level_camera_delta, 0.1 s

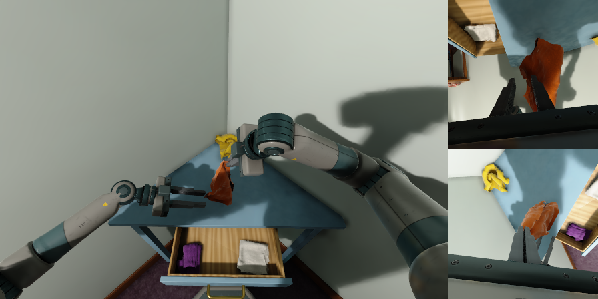R 21 496 379, -32 87 38, 5 42 -91, 2. L -82 651 329, 92 37 11, -12 1 99, 36. Base. Head 0 49. Camera 1596, 0 75 66, 100 0 0

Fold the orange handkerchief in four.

R500500500500500500498 L515506502500500500500 B500500500
